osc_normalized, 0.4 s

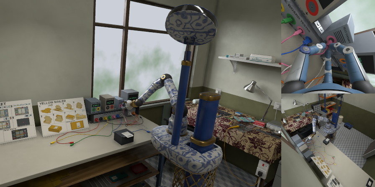R 736 33 149, 91 2 -42, 23 -87 44, 12, tips 0 -15 147, 10 6 146, -13 8 147. Base. Camera -876 1141 818, 75 -61 -26, -61 -79 9

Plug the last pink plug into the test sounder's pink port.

[0.005, -0.003, -0.016, -0.005, -0.094, -0.027, 1.00, 0.000, 0.039, -0.004, -0.011, 0.000, -0.001, 0.032, -0.018, -0.006, 0.000, 0.000, 0.000]
